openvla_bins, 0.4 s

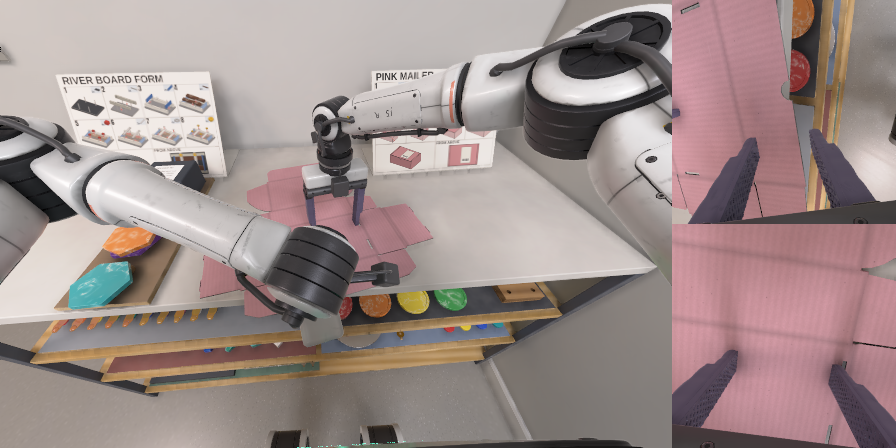R -2 0 569, 0 70 72, 96 -21 21, 100. L -46 135 424, -11 37 92, 25 91 -34, 56. Base. Camera 422, 0 -70 -72

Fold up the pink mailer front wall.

128 128 128 128 128 128 199 126 119 141 131 125 125 111 128 128 128
